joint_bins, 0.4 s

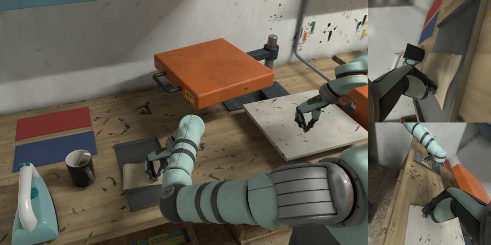R joints 121 53 -116 125 -112 33 -138, 386 -45 177, -6 -9 -99, 57 82 -11, 0, tips 9 36 104, 18 40 105, 3 43 105. L joints 40 43 -35 82 131 149 -158, 486 408 20, -29 20 -94, -36 -93 -9, 0, tips 11 -37 104, 18 -41 105, 3 -42 105. Torso joints 299. Camera -271 556 832, 75 -24 -61, -32 -95 -1

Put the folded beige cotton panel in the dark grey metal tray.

128 128 128 128 128 128 128 0 128 128 128 128 128 128 128 128 128 133 129 121 125 133 130 132 1 128 128 128 128 128 128 128 128 128 128
